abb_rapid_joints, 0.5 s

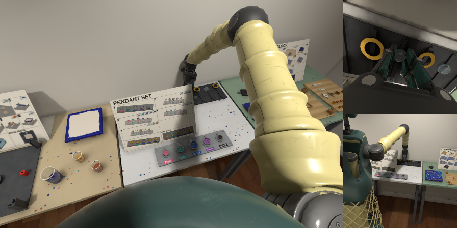R joints 103 20 15 64 -30 -44 6, 907 -374 862, -1 -1 -100, 2 -100 1, 25. Torso joints 796. Base. Head -16 51. Camera 124 -22 1638, 60 -17 -78, -28 -96 0
MoveAbsJ [103.3,20.1,15.4,63.9,-29.8,-43.7,5.6], vmax, fine, tool0;
g_MoveTo 25.2;
Set_torso [796.0];
Set_base [0.0,0.0,0.0];
Set_head [-16.1,51.1];

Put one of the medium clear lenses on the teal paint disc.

MoveAbsJ [114.1,22.1,11.0,78.9,-31.6,-39.4,8.7], vmax, fine, tool0;
g_MoveTo 19.5;
